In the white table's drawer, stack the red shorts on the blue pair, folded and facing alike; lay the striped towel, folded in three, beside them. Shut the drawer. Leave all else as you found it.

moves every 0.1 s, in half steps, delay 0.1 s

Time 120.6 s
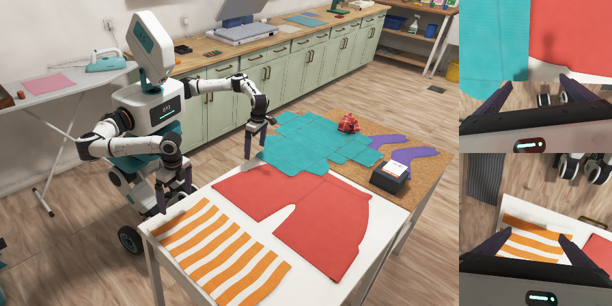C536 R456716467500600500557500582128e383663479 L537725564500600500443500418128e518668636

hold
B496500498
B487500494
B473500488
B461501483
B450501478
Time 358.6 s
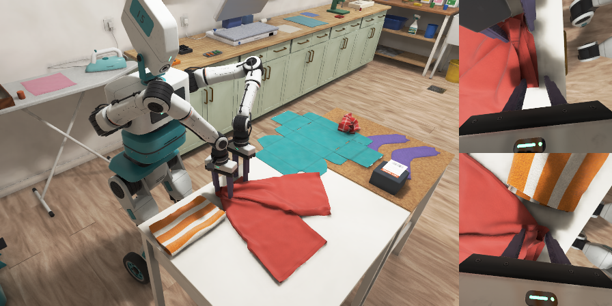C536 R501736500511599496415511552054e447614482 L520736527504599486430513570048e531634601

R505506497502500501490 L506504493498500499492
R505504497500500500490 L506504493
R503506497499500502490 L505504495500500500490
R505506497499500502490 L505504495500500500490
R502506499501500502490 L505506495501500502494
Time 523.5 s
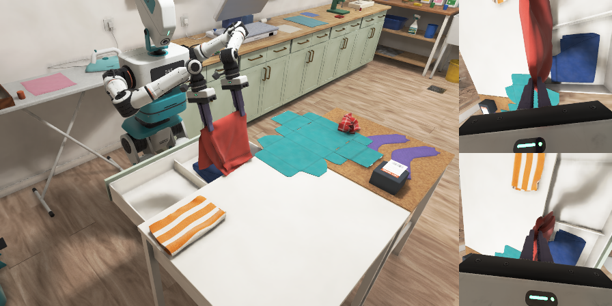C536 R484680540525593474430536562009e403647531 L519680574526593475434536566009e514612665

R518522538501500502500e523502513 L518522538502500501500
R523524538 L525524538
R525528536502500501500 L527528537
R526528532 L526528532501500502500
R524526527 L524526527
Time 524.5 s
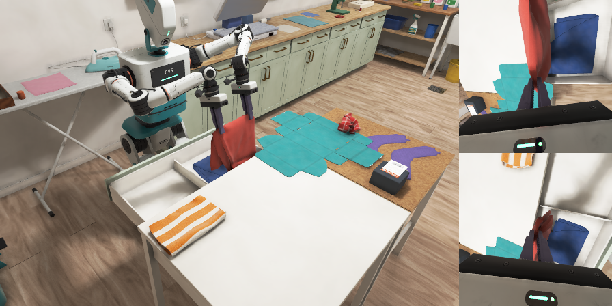C536 R496694556523594476430533563009e416650539 L531694590524594477434533567009e521619679

R520522510 L523524508
R513514506 L515514506
hold
hold
hold
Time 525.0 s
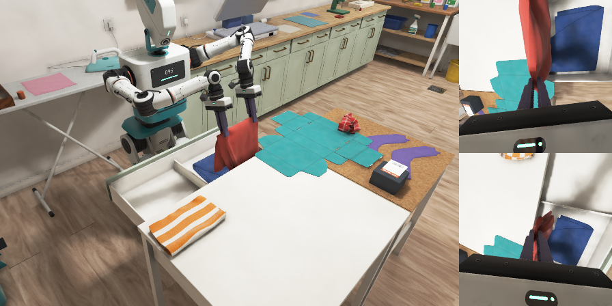C536 R501699558523594476430533563009e419652541 L535699592524594477434533567009e523622681

hold
hold
hold
hold
hold
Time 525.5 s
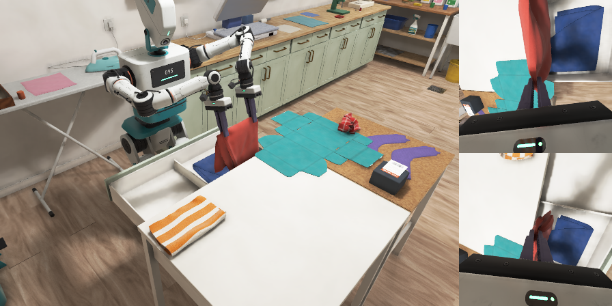C536 R500699558523594476430533563009e419652541 L535699592524594477434533567009e523622681

hold
hold
hold
hold
hold
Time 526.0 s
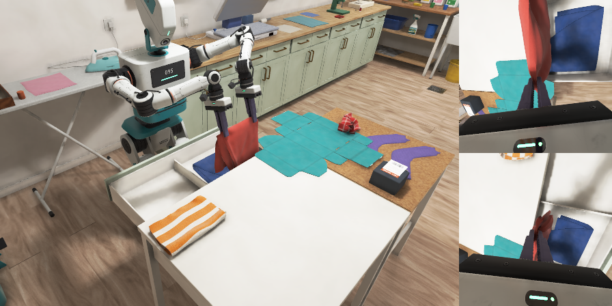C536 R500699558523594476430533563009e419652541 L535699592524594477434533567009e523622681

hold
hold
hold
hold
hold
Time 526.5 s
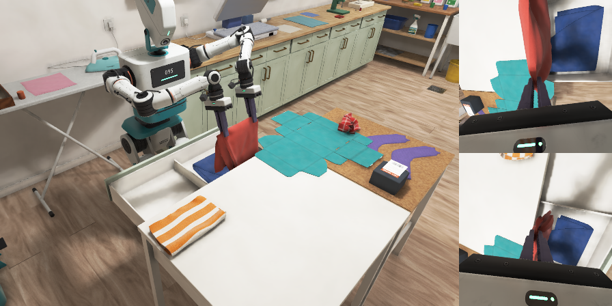C536 R500699558523594476430533563009e419652541 L535699592524594477434533567009e523622681

hold
hold
hold
hold
hold
hold
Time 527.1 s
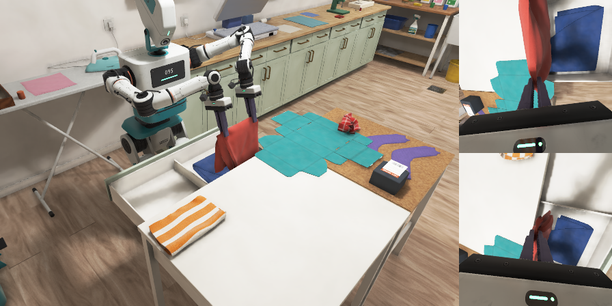C536 R500699558523594476430533563009e419652541 L535699592524594477434533567009e523622681

hold
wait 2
R506510502497500497500 L504510501497500497500
R512520503495498496500 L510520503493500494500
R513528506493496496500 L511528505493500494500
R513530506491496493500 L510530503493500494500
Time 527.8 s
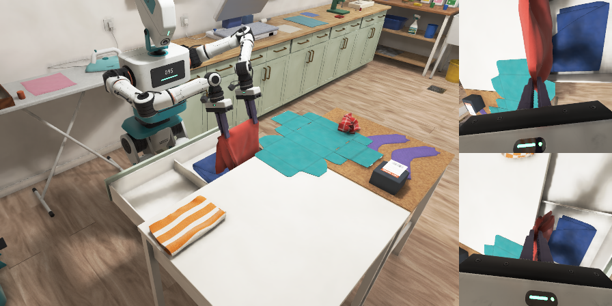C536 R502702558525593474430536561009e420653542 L536702592526593474435537566009e524623682

R511532505492496492500 L510532503492500492500
R512534503492498492500 L510534503492500492500
R512536503492498492500 L510536503492500492500
R510538503494498492500 L512538503492500492500e513532512
R508538502494500492500 L508538502491500493500
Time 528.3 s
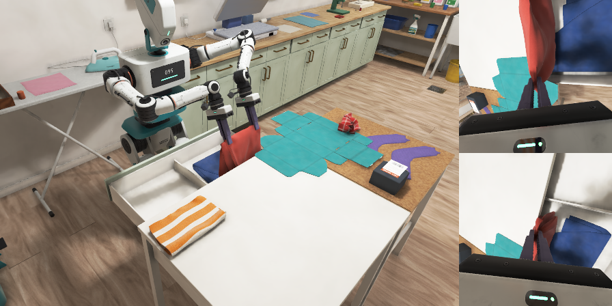C536 R505711559532589467431546556009e420658542 L539711593533589468438546563009e525627685

R506538502494500492500 L504538501491500493500
R500538506493500494500 L501538504491500493500e509534511
R496536507493500494500 L498534508493500494500e510538515
R493532510493500494500 L495532511495500495500e509536513
R491530510495500495500 L491530510495500495500e506526508
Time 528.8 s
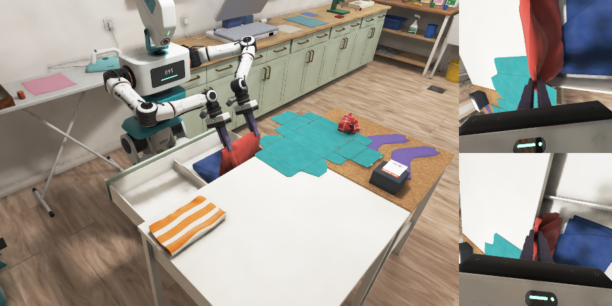C536 R506722560538584462435554553009e419664542 L540721594538584462440554560009e529636688

R489528509497500497500e495538503 L490526512495500495500e504518507
R489524509497500497500e494548507 L490522512495500495500e502514507
R494514507e496532505 L494514507
hold
L500500500
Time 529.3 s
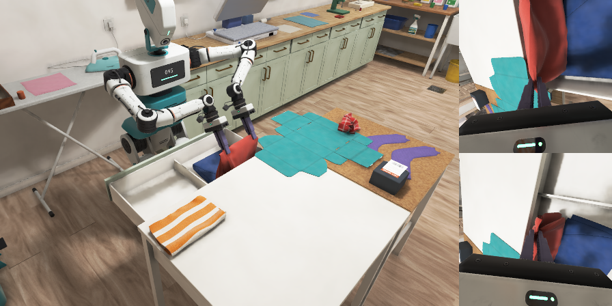C536 R504728563540582460436557552009e418673543 L538727596541582459442558558009e530641689

hold
hold
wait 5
R498502499 L500502500
R498514501 L499514504
R496526505e496524505 L498526506
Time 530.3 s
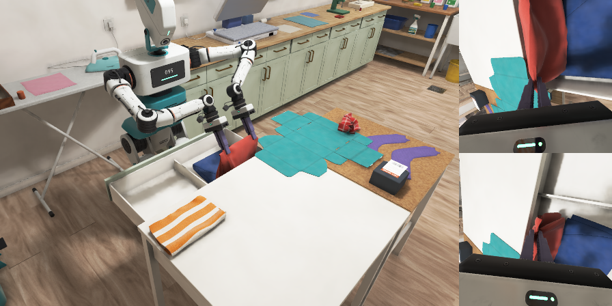C536 R504728562540582460436557552009e418673543 L538728596541582459442558558009e530641689

R493528509498500499500e496532507 L495528509499500502500
R491524510e495534509 L493524510
R485520517500500500500e493532509 L485520517
R481516522e493532509 L481516522e502520515
R474514528e493536510 L475514528e501528525
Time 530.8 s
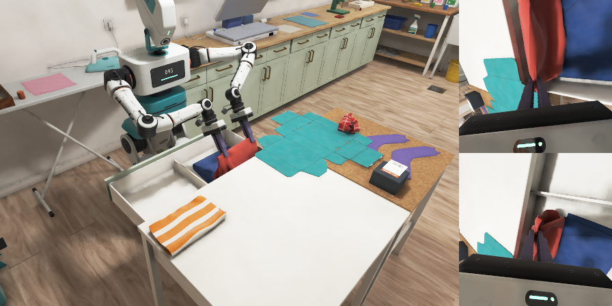C536 R501734566540582459436557552009e417680545 L535735600540582459442557558009e530645690

R471512531501500502500e492540514 L471512531501500502500e499522525
R470514533e489542516 L470512533
R470518533501500502500e491540518 L471516531501500502500
R471520531503500503500e491536518 L471522531503500503500
R473524530505500505500e491532516 L472526532505500505500
